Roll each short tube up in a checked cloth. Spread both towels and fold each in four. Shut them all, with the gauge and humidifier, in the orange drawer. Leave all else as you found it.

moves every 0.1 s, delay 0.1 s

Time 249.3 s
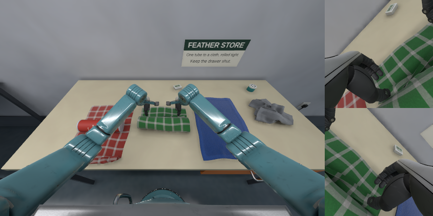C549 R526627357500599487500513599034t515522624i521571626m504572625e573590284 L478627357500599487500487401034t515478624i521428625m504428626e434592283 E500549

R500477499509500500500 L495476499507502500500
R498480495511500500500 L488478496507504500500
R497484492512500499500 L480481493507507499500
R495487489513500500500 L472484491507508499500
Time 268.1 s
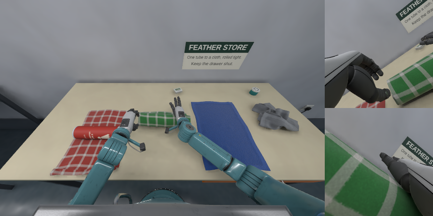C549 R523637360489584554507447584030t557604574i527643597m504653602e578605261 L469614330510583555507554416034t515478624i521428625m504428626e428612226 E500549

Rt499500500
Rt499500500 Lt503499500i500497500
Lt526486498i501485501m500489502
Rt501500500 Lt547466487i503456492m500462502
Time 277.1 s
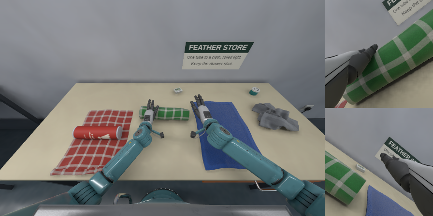C549 R549621347490583554507446584030t556604574i527643597m504653602e606597249 L486640356510583555507554416029t557396574i526357597m504347602e438611250 E500549

L501501514t499501502
L500501514t500501502
L500501513
L501501513
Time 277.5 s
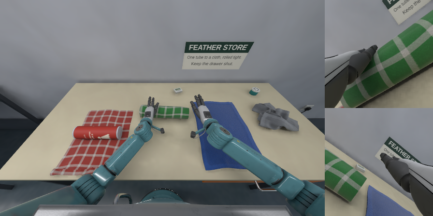C549 R549621347490583554507446584030t556604574i527643597m504653602e606597249 L487639362510583555507554416029t556396575i526357597m504347602e440609255 E500549

L500501513
L500500513t500501501
L500500513
L501500514t499500500
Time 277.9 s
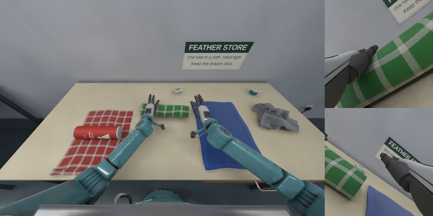C549 R549621347490583554507446584030t556604574i527643597m504653602e606597249 L487639367510583555507554416030t556397575i526357597m504347602e442608260 E500549

L501501514
L501500513
L501500513t501500500
L501501514
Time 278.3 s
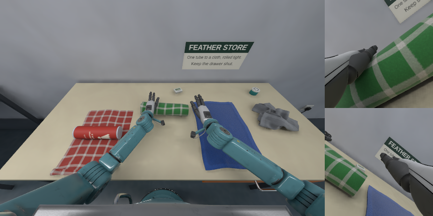C549 R549621347490583554507446584030t556604574i527643597m504653602e606597249 L487638373510583554507554416030t555396575i526357597m504347602e444605265 E500549

L501501513t501500499
L500501513
L500501513
L501501513
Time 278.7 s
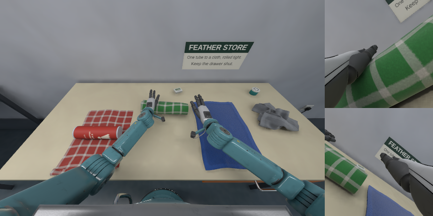C549 R549621347490583554507446584030t556604574i527643597m504653602e606597249 L488638379510583554507554416029t555396574i526357597m504347602e447603269 E500549

L501501513
L501501513
L501501512
L500501507
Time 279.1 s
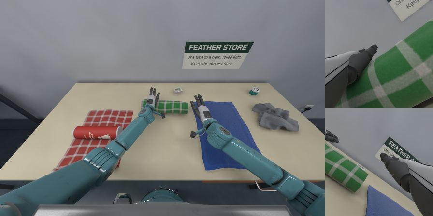C549 R549621347490583554507446584030t556604574i527643597m504653602e606597249 L488638384510583554507554416029t556396574i526357597m504347602e449599274 E500549

hold
L500502500
hold
Lt499499500
L500501500
L500501503
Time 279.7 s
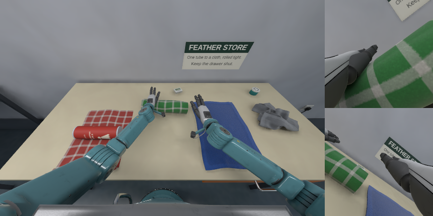C549 R549621347490583554507446584030t556604574i527643597m504653602e606597249 L488638386510583554507554416029t556396574i526357597m504347602e450598276 E500549

L500500507
L500500509t501501500
L500500510
L500500510t500501500
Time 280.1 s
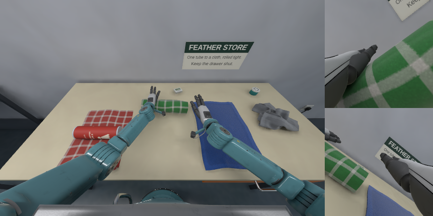C549 R549621347490583554507446584030t556604574i527643597m504653602e606597249 L488638388510583554507554416029t555396574i526357597m504347602e452596278 E500549

L500500509
L500500505
Lt499499500
Lt498499500
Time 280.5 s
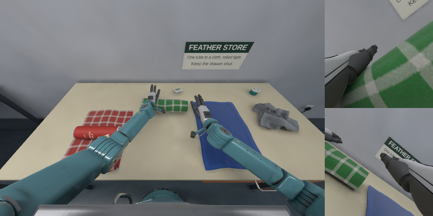C549 R549621347490583554507446584030t556604574i527643597m504653602e606597249 L488637391510583554507554416030t555397574i526357597m504347602e454592282 E500549

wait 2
L500499500t499500500
Lt498500500
L500499500t497499500e495499502
L500498500t499500500e494499503
Le495499502
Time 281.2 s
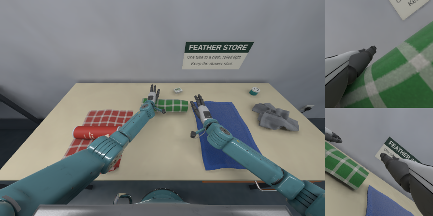C549 R549621347490583554507446584030t556604574i527643597m504653602e606597249 L488637391510583554507554416028t551395574i526357597m504347602e453592282 E500549

L500498500t504500500
L500497500t504501500
L500497500e495499502
L500498500
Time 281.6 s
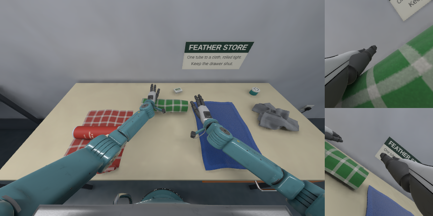C549 R549621347490583554507446584030t556604574i527643597m504653602e606597249 L488636391510583555507554416029t554396574i526357597m504347602e452592282 E500549

Lt501500500
hold
hold
hold
hold
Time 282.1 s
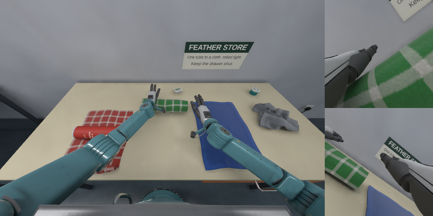C549 R549621347490583554507446584030t556604574i527643597m504653602e606597249 L488636391510583555507554416029t555396574i526357597m504347602e450592283 E500549

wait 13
L500497500
R500500499 L499494500e493499501
R499499498500499500500 L499491499e490499502
R499498497 L498488499e489499502
R498497496498500499500 L498487497498500501500
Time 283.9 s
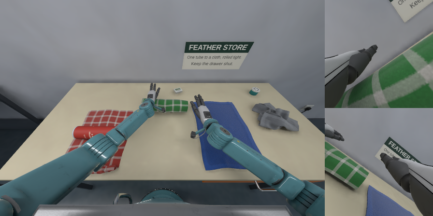C549 R549621346490583554506446584030t556604574i527643597m504653602e606596249 L488633391510583555507554416029t555396574i526357597m504347602e448592283 E500549

R497497494496500498500 L497486494497500502500
R494496492494499497500 L495485486496501503500
R492496490493499496500 L492484478495501504500
R490495488492500496500 L490483469494500504500
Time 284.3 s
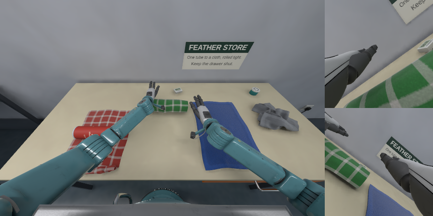C549 R548620344492586550504450587030t556604574i527643597m504653602e607596250 L487627388508585552505551414029t555396574i526357597m504347602e442593282 E500549

R490495486492500496500 L489484463494500504500
R489496485492499496500 L488487460494501504500
R489497485492499496500 L488489459494501504500
R490498486492500497500e494501510 L488493460493500503500
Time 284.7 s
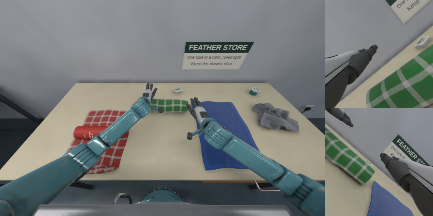C549 R544618338497592540501460592030t556604574i527643597m504653602e605596253 L482621373503590544502544410029t555396574i526357597m504347602e431598276 E500549

R492499486492500498500 L489496461492499502500
R493499485493500499500 L489497461492500501500
R492499485493500500500 L490497460491500501500
R492500485493500500500 L489498458491499500500
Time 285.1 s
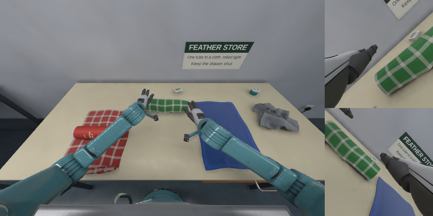C549 R540618331500596529500471596030t556604574i527643597m504653602e602596256 L477618355500594535500535406029t555396574i526357597m504347602e423601268 E500549

R492500484493500500500 L490499457491499500500
R493500484493500500500 L490499455491499500500
R493500484493500500500 L490499454491500500500e486503483
R494499485494500500500 L491499457491500500500e487501484
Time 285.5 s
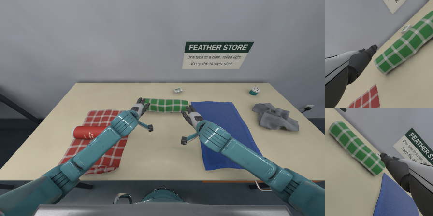C549 R537618324499598520500480598030t556604574i527643597m504653602e599598257 L473618336500597523500523403029t555396574i526357597m504347602e418603260 E500549

R494500487495500500500 L492500462492499500500e491501486
R496500490496500500500 L494500471494499500500
R497500493497500500500 L496501480496499500500
R499500497498500500500 L498500490
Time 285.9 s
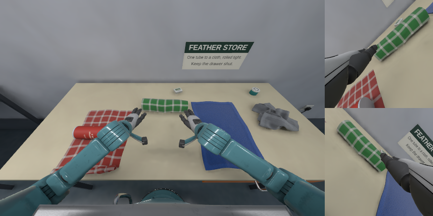C549 R535618318499599512500488599030t556604574i527643597m504653602e597599258 L470618319500599512500512401029t555396574i526357597m504347602e413604254 E500549

R500500499 L499500497
hold
hold
hold
Lt510508504i499505505m500502502
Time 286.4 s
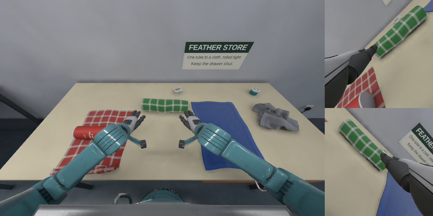C549 R534618317499599510500490599030t556604574i527643597m504653602e597599258 L469618317500599511501511401029t555396574i526357597m504347602e413604253 E500549

Lt523532520i498513514m500513511
Lt514562538i496528523m500529519
Lt480585545i496530520m500534518
Lt442586530i497520512m500529511
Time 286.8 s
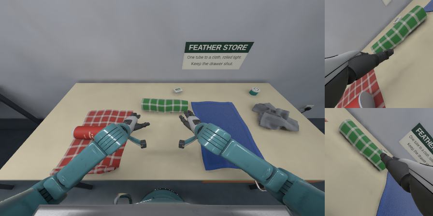C549 R534618317499599510500490599030t556604574i527643597m504653602e597599258 L469618317500599511501511401052t576439603i523376615m504368618e413604253 E500549

Lt450553513i499511505m500518505
Lt467529499m500510502
Lt487512497
Lt493506498m500502500
